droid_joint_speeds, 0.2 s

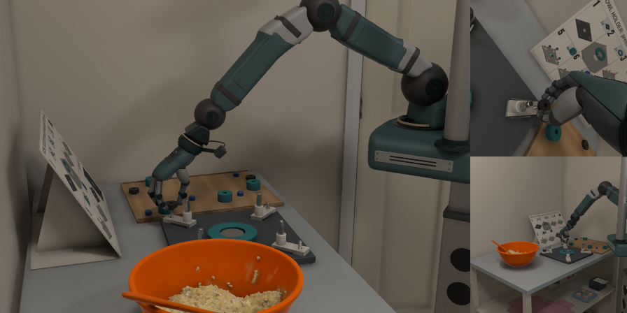R joints -42 51 87 8 -14, 541 441 68, 7 -13 -99, 60 80 -7, 24, tips 15 27 124, 24 65 125, 6 66 125. Torso joints 712. Base. Camera -313 1590 606, 48 -83 -28, -86 -50 0

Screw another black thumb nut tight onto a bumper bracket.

[0.00, 0.08, -0.02, -0.06, 0.00, 0.91, 0.000, 0.000, 0.000, 0.000, 0.000, 0.000, 0.000, 0.000, 0.000, 0.000, 0.000, 0.000, 0.00]
